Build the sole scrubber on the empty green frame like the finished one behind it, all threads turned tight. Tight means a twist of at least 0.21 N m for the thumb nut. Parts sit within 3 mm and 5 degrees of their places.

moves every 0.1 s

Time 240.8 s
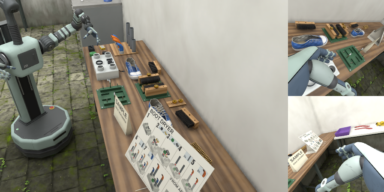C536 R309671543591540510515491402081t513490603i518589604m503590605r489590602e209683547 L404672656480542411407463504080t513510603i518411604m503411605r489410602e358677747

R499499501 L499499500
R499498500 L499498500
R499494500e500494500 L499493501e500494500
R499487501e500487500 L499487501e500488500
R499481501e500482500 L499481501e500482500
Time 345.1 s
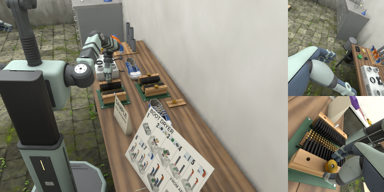C536 R439719598500600499489499401038t512514604i520564605m506564605r492534555e429635572 L295630609585542532548463421080t513510603i518411604m503411605r489410602e245634521

R500500499
R500500499
hold
hold
R501499498501500500500t500501500m500499500
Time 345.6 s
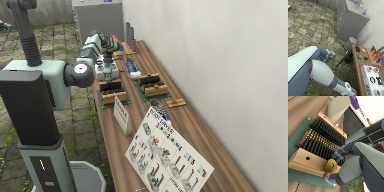C536 R439719598500600500489500401037t512514604i520564605m506564605r492534555e429635572 L295630609585542532548462421080t513510603i518411604m503411605r489410602e245634521

Rt500505500i500496500m500495500
hold
R501500499m500495500
R501500499500501500500t500503500i500497500m500495500
Rt500498500i500497500m500495500
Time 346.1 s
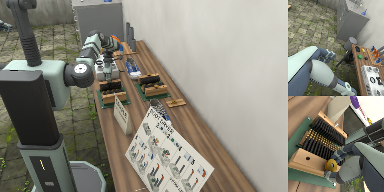C536 R439719598500600500488500401027t512518604i520559605m506557605r492534555e429635572 L295630609585542532548462421080t513510603i518411604m503411605r489410602e245634521

R501499498500502500500i500497500m500495500
R501499498500505500500i500497500m499500500
R501500499500510500500i500497501m500501500
R501500499500516500500i500497501
R501500499501526500500i500496501
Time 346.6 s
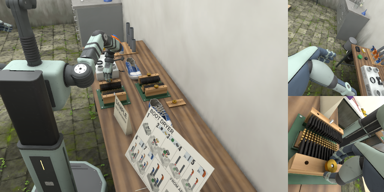C536 R439719598501600500469500405028t512516604i520556606m506557606r492534555e434634571 L295630609585542532548462421080t513510603i518411604m503411605r489410602e245634521

R501500499501536500500t501504500i500498499m500497499
R501500498501545501500t501511499i499496498m499494498r500500498
R500500499501551501500t501516497i499493497m499491497
R500499500500553500500t501515497m499491497r500500497
R500499500500554500500t501510498
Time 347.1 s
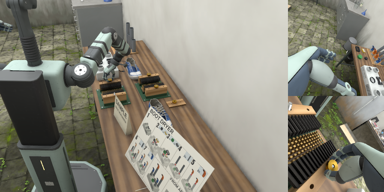C536 R439719598500600500407500464022t513521604i520554605m505556605r492534553e449627564 L295630609585542532548463421080t513510603i518411604m503411605r489410602e245634521

R500499499501554500500t500510498r500500498
R501499499501554500500t500512497i499493498m500491497r500500498
R501500500500553500500t500510498i499495499m500492498r500500498
R501500500500554500500t501512497i499494499m500491497r500500498
R502500499501553499500t501510498i499495499m500492497r500501498
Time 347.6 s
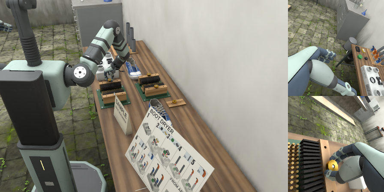C536 R439719598500600500414500551022t513521604i520554605m505556606r492534550e455614554 L295630609585542532548462421080t513510603i518411604m503411605r489410602e245634521

R502500499501553499500m500491497r500501498
R502500499500554499500t501512497i499493498m500490496
R502500498500553500500t501513497i499492498m500489496r500501498
R502500498501548500500t501514496i498492497e474490505
R502500498500542499500i498491497r500501499e476494506
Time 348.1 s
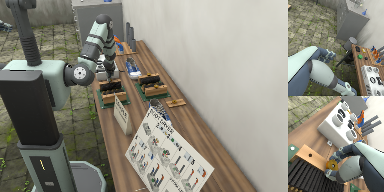C536 R439719598499600500501500600022t513522604i520554605m506557606r491535547e446606552 L294630609585542532548462421080t513510603i518411604m503411605r489410602e245634521

R502500498500540499500m499488495
R502500498500540499500
R501500498500540499500
R501500497500544500500
R502500497500549500500
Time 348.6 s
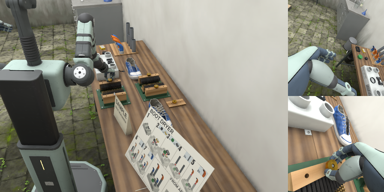C536 R439720598499600501571500571021t514522604i520555605m505556606r491536547e421606558 L294630609585542532548462421080t513510603i518411604m503411605r489410602e245634521

R501500497499553500500
R501499497499555500500
R500500497499555500500t498514496
R500500497499555500500
R499500497499555500500
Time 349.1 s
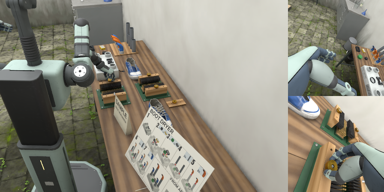C536 R440720598500600501598500478022t514520604i520553605m505555605r491536547e413614564 L295630609585542532548462421080t513510603i518411604m503411605r489410602e245634521

R499500497499555500500t498515496i499493498m500491496
R498500497500554500500
R498500497500554501500
R498500497500554501500
R498500498500554501500
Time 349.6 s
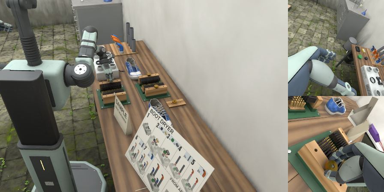C536 R440720598501600501534500406022t513520604i520553605m505555605r491536547e422628571 L295630609585542532548462421080t513510603i518411604m503411605r489410602e244634521

R498499498500553501500
R498499499500554501500
R498500499500554501500
R498500499501553501500e562513486
R499499499501539501500
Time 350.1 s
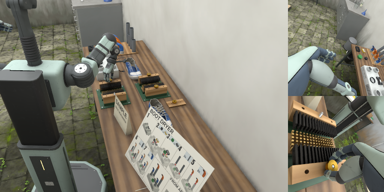C536 R439720598500600500441500420022t512520604i521553605m505555605r491536547e447637568 L295630609585542532548462421080t513510603i518411604m503411605r489410602e244634521

R499499499500518501500
R499499500t500513497i498495499m500491497
Rt500510498i499497499m500492498
Ri499496499
R499499500501499500500t500505499i500498499m500496499
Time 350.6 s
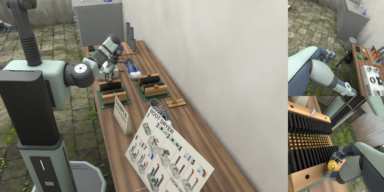C536 R439720598500600499434500425022t512520604i520553605m506555606r491536547e453638566 L295630609585542532548462421080t513510603i518411604m503411605r489410602e245634521

R499498500501498500500t499500500i500499500m500500499
R500498500501495500500i500501500m500501500
R499499500500491500500t499500500
R499499499500484500500t500499500m500501500
R500499499500474500500t500498499i500501499m500501499
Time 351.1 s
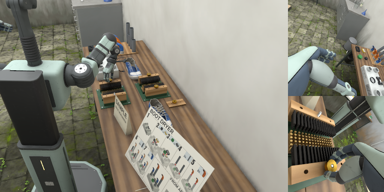C536 R439719598500600500449500414026t512518604i521556606m506557606r491536547e447637568 L295630609585542532548462421080t513510603i518411604m503411605r489410602e245634521

R500499498500463500500t500495499i500505499m500506499r500500501
R500498498500453500500t500493500i499510500m500507500r500499504
R500498498500448500500t500496500i499509500r500498505
R501499499500446500500t501499501i499505500r500498506
R502499499500447500500t501502500i500501500
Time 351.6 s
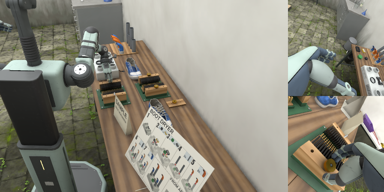C536 R439719598500600500537500407040t512513604i520565605m506564606r492534553e424629571 L294630609585541532548462421080t513510603i518411604m503411605r489410602e245634521

R502499499500447501500i500499500r500500503e469476489
R502498498500447500500r500500502
R501498498500447500500
R500499499500447500500
R500499500500447500500
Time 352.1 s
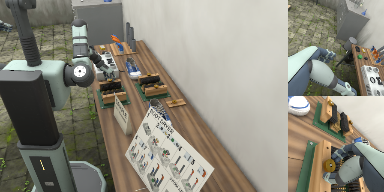C536 R439719597500600500598500480038t513514604i520564605m506564606r492534555e410615564 L294630609585542532548462421080t513510603i518411604m503411605r489410602e245634521

R501499500500447500500
R502499500500446501500
R501499500500447501500
R501500500500447500500
R501500499501450500500
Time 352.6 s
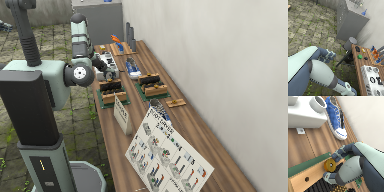C536 R439719598500600499577501564038t513514604i520564605m506564606r492534555e413606558 L295630609585542532548462421080t513510603i518411604m503411605r489410602e245634521

R501499499501455500500e538491496
R501499500500459500500
R501500500500460500500
R501500499500460500500
R501500499500459500500
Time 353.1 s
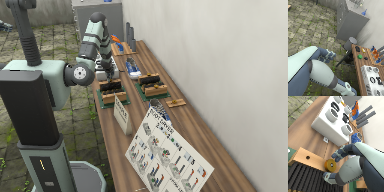C536 R439718598500600500502500600038t513514604i520564605m506564606r492534555e438604553 L295630609585542532548462421080t513510603i518411604m503411605r489410602e244634521

R501500499500454500500
R500500499500450501500
R500500500500447501500
R500500500500446500500
R500500499500445500500
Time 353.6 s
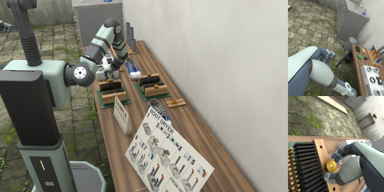C536 R439718598500600500420500559038t513514604i520564605m506564606r492534555e455611551 L295630609585542532548463421080t513510603i518411604m503411605r489410602e244634521

R500500498500446500500
R500500498500447500500
R500501498499446500500
R500501498499446500500
R501500499499447500500
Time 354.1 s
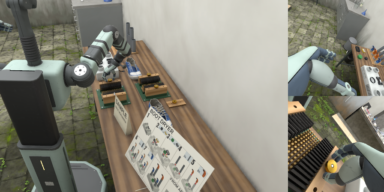C536 R439719598500600500407500464038t513514604i520564605m506564606r492534555e451623562 L295630609585542532548462421080t513510603i518411604m503411605r489410602e244634521

R500500499500446500500
R500501498500447500500
R500501498499447500500
R500500499499447500500
R500501499500447500500
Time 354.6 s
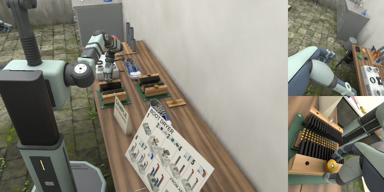C536 R439720598500600500481500402038t513514604i520564605m506564606r492534555e435634571 L295630609585542532548462421080t513510603i518411604m503411605r489410602e244634521

R500501498500452500500e437506506
R500499498500472500500
R500498498500490500500
R502500498
R503501499
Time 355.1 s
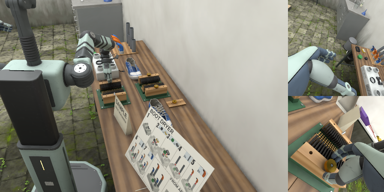C536 R439720598500600500517500401038t513514604i520564605m506564606r492534555e417635573 L294630609585541532548462421080t513510603i518411604m503411605r489410602e244634521

hold
Rt500501500i500499500m500497499
R500499499501501500500t500504500i500496500m500494499
Ri500496500
R502500499t500504500i500496500m500495500
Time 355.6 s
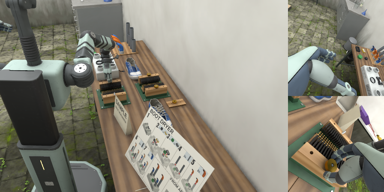C536 R439720598500600500515500401030t513517604i520561605m506559605r492534555e417635573 L294630609585541532548462421080t513510603i518411604m503411605r489410602e244634521

Rt500503500i500496500m500496500
R501500499500501500500t500503500i500496500m500496500
Rt500503500i500496500m500501500
R501500499500502500500t500503500i500496500
R501500499500505500500t500502500i500499500m500498500
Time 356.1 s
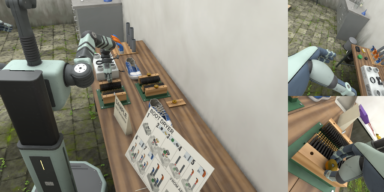C536 R440720598500600500513500401025t513520604i520557605m506559605r492534555e419635573 L295630609585542532548462421080t513510603i518411604m503411605r489410602e244634521

R501500499500511500500t500508499i499497499m499494499r500500499
R501500498500517501500t501511497i499495498m499493498r500500497
R501500498501527501500
R500500499501537500500t501511497i499494499m500493498
R500499499500546500500r500500498
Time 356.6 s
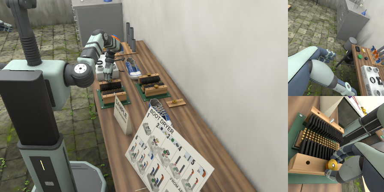C536 R440720598500600500464501407023t513522604i520557605m505557605r492534552e434633571 L295630609585542532548462421080t513510603i518411604m503411605r489410602e244634521

R501499498500550500500r500500498
R501500499500552500500r500500498
R500500499500553500500
R500500499501552500500t502512497i499493498m500491497r500501498
R501500499501552500500t501511498m500493498
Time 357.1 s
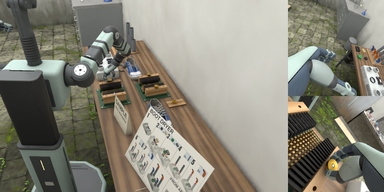C536 R439720598500600500403500477022t513522604i520556605m505557605r492534549e452625562 L295630609585542532548463421080t513510603i518411604m503411605r489410602e244634521

R501500499501553500500i500494499r500501498
R501500499500553500500t501512497m500493497r500501498
R501500499500553500500t501511497e511480479
R501500499500552499500t502512497i499494498r500501499
R501500499501552499500t502514496m499492497
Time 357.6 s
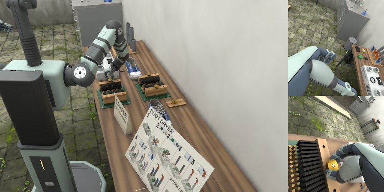C536 R439720598500600500427500568022t512522604i520556605m506557605r492536547e458613551 L295630609585542532548462421080t513510603i518411604m503411605r489410602e244634521

R501500499501552499500t503515496i498493498m499490497
R502500499500551500500t503516496i498492498
R502500499500550500500e473489506
R501500499501546499500e465491511
R501500499501541499500
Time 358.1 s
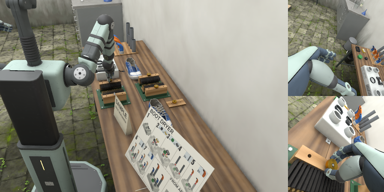C536 R439720598500600500501500600022t514523604i520557605m505557606r492536547e447606551 L295630609585542532548462421080t513510603i518411604m503411605r489410602e245634521

R501500500500540500500t500515495i499490497
R501500500500540500500
R501499499500541499500t499513496i499491497
R502499499500544500500t499510497i499494498m500493497
R502500499500549500500t499512497m500492497
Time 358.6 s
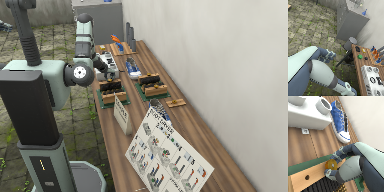C536 R439720598499600500576501565022t513521604i520556605m506556605r492536547e420607559 L294630609585542532548462421080t513510603i518411604m503411605r489410602e245634521

R502499499501553500500
R501499498501554499500t500512497i499495499m499494498
R501499498500554500500m499493498
R501499498500553500500
R501500498500553500500t501513497i499494499
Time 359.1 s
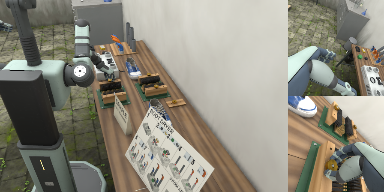C536 R439720598500600501596500472022t513521604i520555605m505556606r492536547e414616564 L295630609585542532548462421080t513510603i518411604m503411605r489410602e245634521

R500500498500553500500
R500500498500552500500
R500500498500553500500
R500500498500552501500
R500500498501552501500
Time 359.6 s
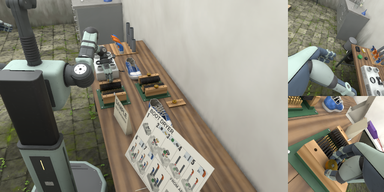C536 R439720598500600500529500404022t513521604i520555606m505556606r492536547e423629571 L295630609585542532548462421080t513510603i518411604m503411605r489410602e245634521

R500500498501552500500
R500500498500552500500t501514497i498493498m500492497
R500500498500552501500
R500500498500552501500t500514496e561511485
R501499499500537500500t500516496m500492497
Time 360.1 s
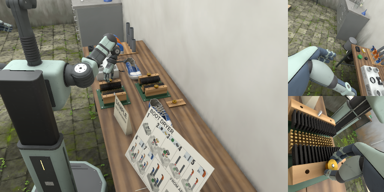C536 R439720598500600500439500421022t513522604i520555605m505556606r492536547e448638568 L295630609585542532548462421080t513510603i518411604m503411605r489410602e244634521

R500499499500515500500t500512496i499495498m500493497
Rt501512497i499494498
Rt502514496m500491497
Rt502513497m500493498
R500499499501499500500t500506499i500497499m500497499
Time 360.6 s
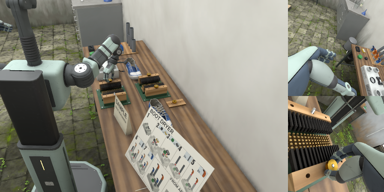C536 R439720598500600500434500425022t513521604i520555605m506556606r492536547e453639566 L295630609585542532548462421080t513510603i518411604m503411605r489410602e244634521

R500498499501498500500t499500500i500501500m499500500
R500498499500495500500t499499500m500501500
R500499499500491500500m500501500
R500499499500483500500t499499500i500501500
R500499499500473500500t499498500i500502500m500502500
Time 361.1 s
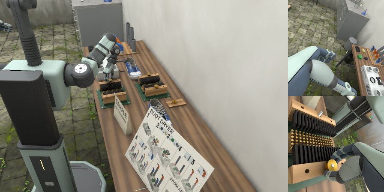C536 R439720598500600500450500413027t512519605i520558605m506558606r492536547e447637568 L295630609585542532548463421080t513510603i518411604m503411605r489410602e245634521

R500499499500462500500t499494500i500506500m500506500r500499501
R500498498500452500500t500495500r500499504
R500498498500447500500t501497500r500498505
R501498498500446500500t501500500r500498505
R502499498500447500500r500499505
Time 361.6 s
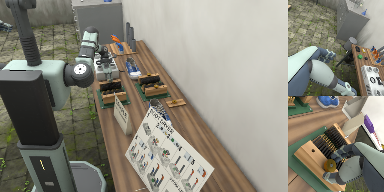C536 R439719598500600500538500408037t512515605i520563605m506564606r492533552e424629571 L294630609585541532548462421080t513510603i518411604m503411605r489410602e244634521

R502499499500447500500
R501499499500447500500m500499499e473476487
R500499499500447500500
R501498499500447500500
R501498499500446500500
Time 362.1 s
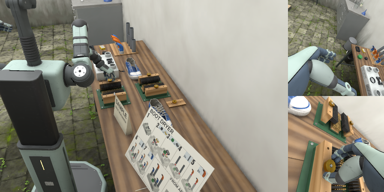C536 R439719598500600500598500482036t513515605i520563605m506563605r492533555e411616564 L294630609585541532548462421080t513510603i518411604m503411605r489410602e245634521

R501499500500447500500
R501500500500446500500
R501500500500446501500
R501499500500447501500
R501499500501451500500e530489495
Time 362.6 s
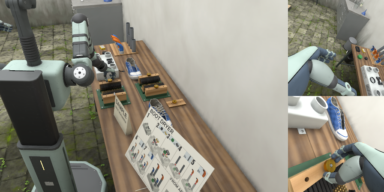C536 R439719598500600499569501573036t513515605i520563605m506563605r492533555e414606558 L295630609585542532548462421080t513510603i518411604m503411605r489410602e245634521

R501500499501456500500e536492496
R501500499500459500500
R501500499500460500500
R501500500500460500500
R501500500500458500500
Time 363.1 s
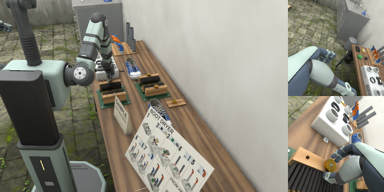C536 R439719598500600500500500600036t513515605i520563605m506563605r492533555e439604553 L295630609585542532548462421080t513510603i518411604m503411605r489410602e244634521

R501501499500453500500
R500500499500449500500
R500500499500447500500
R500500500500446500500
R500501499500446501500
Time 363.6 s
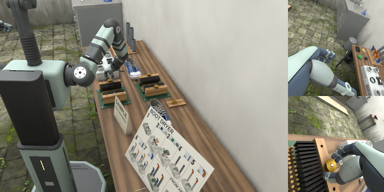C536 R439719598500600501418500558036t513515605i520563605m506563605r492533555e455612552 L295630609585542532548462421080t513510603i518411604m503411605r489410602e244634521

R500501499499446501500
R500501498499446500500
R500500498500447500500
R500500498500447500500
R500501498499447500500
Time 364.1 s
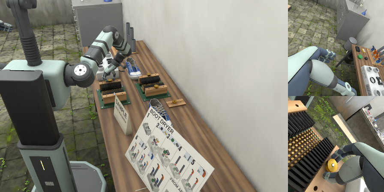C536 R440720598500600501407500462036t513515605i520563605m506563605r492533555e451624562 L295630609585542532548462421080t513510603i518411604m503411605r489410602e244634521

R500501499499446500500
R501501499500454500500
R500500499500473500500
R500499498
hold
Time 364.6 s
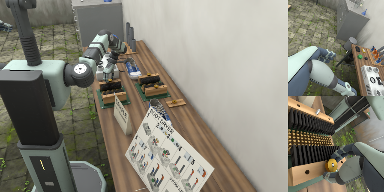C536 R439720598500600500440500420036t513515605i520563605m506563605r492533555e443632569 L294630609585542532548462421080t513510603i518411604m503411605r489410602e244634521

hold
hold
hold
R501500499
hold
R501499499
